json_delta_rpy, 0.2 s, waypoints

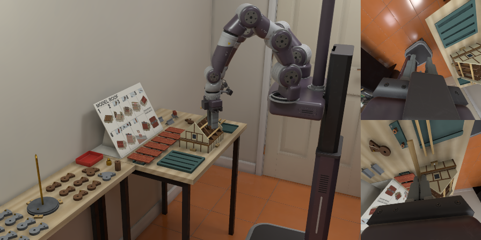R 522 -169 157, 15 39 -91, -97 22 -7, 7. L 331 345 259, -3 -2 -100, 68 -73 -1, 28. Base. Camera -182 1937 948, 36 -86 -37, -92 -39 0

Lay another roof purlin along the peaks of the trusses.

{"right": {"position": {"x": 6.2, "y": 47.8, "z": 25.1}, "rotation": {"roll": 0.3, "pitch": 0.7, "yaw": 0.5}, "grip": 0.00}, "left": {"position": {"x": -0.3, "y": 0.2, "z": 0.0}, "rotation": {"roll": -0.1, "pitch": 0.0, "yaw": 0.0}}, "base": {"forward": 0.1, "left": 0.0, "turn_left": 0.0}}
